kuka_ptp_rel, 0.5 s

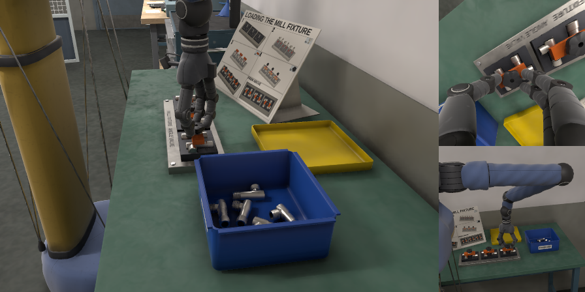R joints 79 76 -115 126 -62 -22 70, 446 -461 90, -1 1 -100, 43 90 0, 37, tips 0 -32 177, 15 28 178, -15 28 178. Torso joints 939. Base. Camera 485 -1256 456, 2 88 -47, 100 -2 0

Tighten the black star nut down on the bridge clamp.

PTP_REL {A1 3.82, A2 2.46, A3 3.79, A4 4.40, A5 -7.50, A6 3.00, A7 3.83}
GRIP(62.8)
SET_thumb({thumb_x 0.0, thumb_y -8.7, thumb_z 0.1})
SET_index({index_x 0.0, index_y 10.5, index_z 0.1})
SET_middle({middle_x 0.0, middle_y 11.6, middle_z 0.0})
